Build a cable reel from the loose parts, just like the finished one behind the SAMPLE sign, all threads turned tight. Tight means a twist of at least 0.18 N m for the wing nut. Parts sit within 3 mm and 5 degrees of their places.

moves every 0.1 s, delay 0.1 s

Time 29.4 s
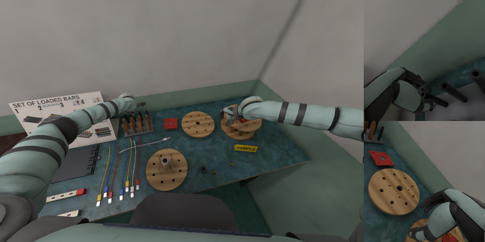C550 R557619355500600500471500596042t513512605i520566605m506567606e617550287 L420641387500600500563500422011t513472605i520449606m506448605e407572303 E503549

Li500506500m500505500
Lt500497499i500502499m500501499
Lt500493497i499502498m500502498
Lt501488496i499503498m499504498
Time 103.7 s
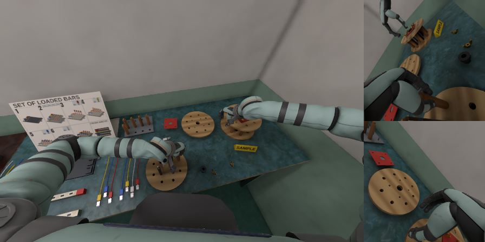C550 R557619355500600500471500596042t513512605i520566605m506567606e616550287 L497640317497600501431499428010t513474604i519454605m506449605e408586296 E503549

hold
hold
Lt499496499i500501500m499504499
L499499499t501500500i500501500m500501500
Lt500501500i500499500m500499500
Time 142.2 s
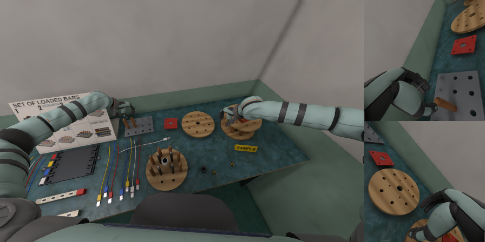C550 R557619355500600500471500596042t513512605i520566605m506567606e617550287 L423628375500600500452500412026t513480604i520441605m506441605e387567288 E503549

hold
L501506498
L501514498
L500519499e506508503
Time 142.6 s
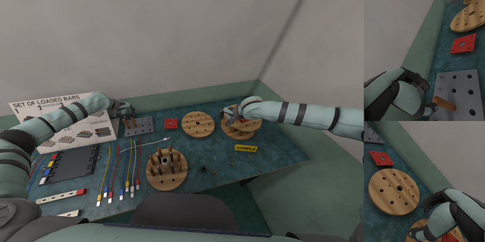C550 R557619355500600500471500596042t513512605i520566605m506567606e617550287 L423631375500600500452500412026t513480604i520441605m506441605e387568288 E503549

L500520499
L500518499
L501515499
L500508499
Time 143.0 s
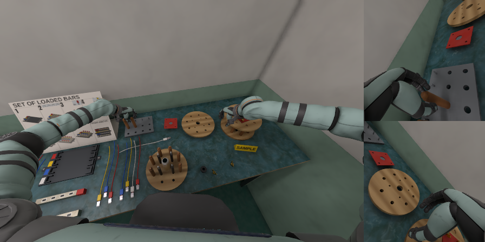C550 R557619355500600500471500596042t513512605i520566605m506567606e617550287 L423639375500600500452500412026t513480604i520441605m506441605e389572289 E503549

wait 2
Lt500497500i500502500m500503500
Lt500495500i500504500m500505500
Lt500495500
Lt500495500i500504500m500505500
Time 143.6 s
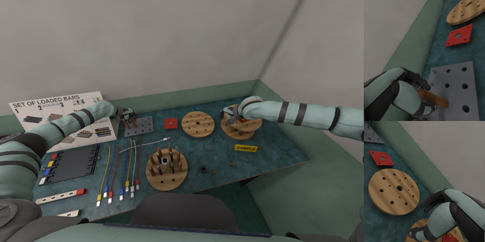C550 R557619355500600500471500596042t513512605i520566605m506567606e617550287 L423641375500600500452500412021t513477604i520443605m506444605e390573289 E503549

Lt500496500i500504500m500505500
L501498498t500496500i500504500m500505500
Lt500501500i500504500m500501500
Li500504501
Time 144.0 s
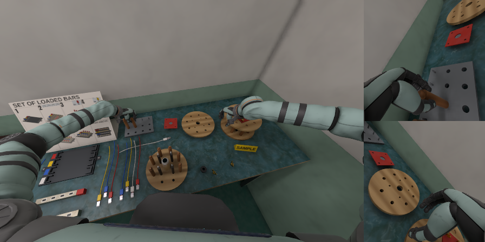C550 R557619355500600500471500596042t513512605i520566605m506567606e617550287 L423641375500600500452500412014t513474605i520448605m506448606e390573289 E503549

Li500504500
Li500505500
Lt500494499i499501499m499503499
Lt501491498i499501499
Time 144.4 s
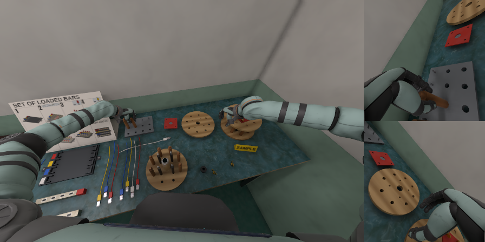C550 R557619355500600500471500596042t513512605i520566605m506567606e617550287 L423641375500600500452500412014t513476605i521451606m506448605e390573289 E503549

L500497499t501493498i499500499
L500490499i499502499
L501479499t500494499i499503499m500503499
L501461499t500494499i499504499m500504499
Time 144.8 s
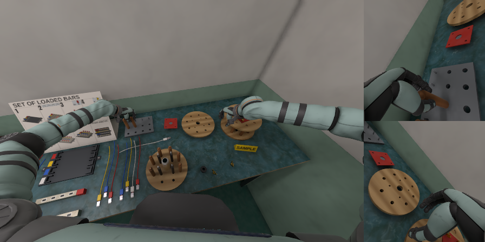C550 R557619355500600500471500596042t513512605i520566605m506567606e617550287 L423638375500600500452500412012t513474604i520450605m505449605e390572289 E503549

L500446499
L501437498t500493498m500504498
L503436495500502500500t500492498
L511445485500509500500t501491498i500504499m500504498
